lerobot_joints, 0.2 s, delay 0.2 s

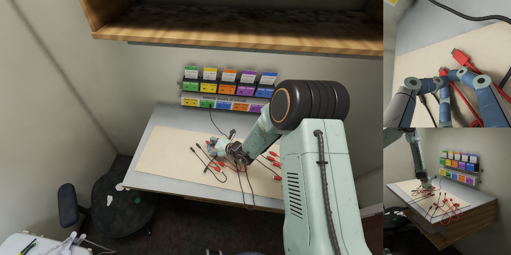R joints -6 49 116 134 43 8, 535 186 843, 53 56 -64, -44 -47 -77, 4, tips 0 -4 140, 13 2 145, -13 2 145. Torso joints 306. Base. Head 8 50. Camera 46 221 1554, 64 9 -77, 14 -99 0
{"j1.pos": -6.1, "j2.pos": 49.1, "j3.pos": 116.2, "j4.pos": 134.0, "j5.pos": 43.0, "j6.pos": 7.7, "grip.pos": 3, "thumb_x.pos": 0.0, "thumb_y.pos": -4.0, "thumb_z.pos": 140.5, "index_x.pos": 12.8, "index_y.pos": 2.0, "index_z.pos": 144.7, "middle_x.pos": -12.9, "middle_y.pos": 2.3, "middle_z.pos": 144.6, "t1.pos": 306.1, "forward.pos": 0.0, "left.pos": 0.0, "turn_left.pos": 0.0, "pan.pos": 8.1, "tilt.pos": 49.9}

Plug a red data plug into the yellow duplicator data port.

{"j1.pos": -6.1, "j2.pos": 47.2, "j3.pos": 117.1, "j4.pos": 133.1, "j5.pos": 42.2, "j6.pos": 8.9, "grip.pos": 8, "thumb_x.pos": 0.0, "thumb_y.pos": 4.7, "thumb_z.pos": 134.7, "index_x.pos": -15.6, "index_y.pos": -8.1, "index_z.pos": 124.3, "middle_x.pos": 16.1, "middle_y.pos": -7.7, "middle_z.pos": 123.6, "t1.pos": 306.2, "forward.pos": -0.2, "left.pos": -0.1, "turn_left.pos": 0.0, "pan.pos": 8.1, "tilt.pos": 49.9}
